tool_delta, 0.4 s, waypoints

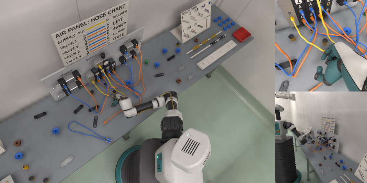R -39 1336 528, -49 86 -16, 15 26 95, 10, tips 18 29 107, 18 65 108, 6 43 74, -10 40 66, -22 39 59. Base. Camera 2301, 10 90 43, 99 -11 0

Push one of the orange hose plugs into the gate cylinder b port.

R500462521512491453499t500499499i500500500m500500500r500501500l500500500 B500500500
